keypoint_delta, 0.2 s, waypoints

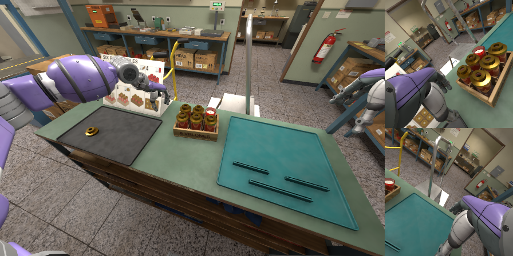R 380 202 248, 0 100 0, 33 0 94, 96, tips 15 -12 123, 21 106 124, 4 106 125, -13 107 122. L -146 362 502, 0 100 0, -58 0 -82, 51, tips 15 -14 124, 24 -80 126, 6 -80 125, -10 -40 66. Base. Camera 509, 0 72 70, 100 0 0

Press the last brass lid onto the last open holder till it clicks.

R501499501499500500500501499t500500500 L350530481504500490496500506t500500500i501501500m500500500r500500500 B500500500
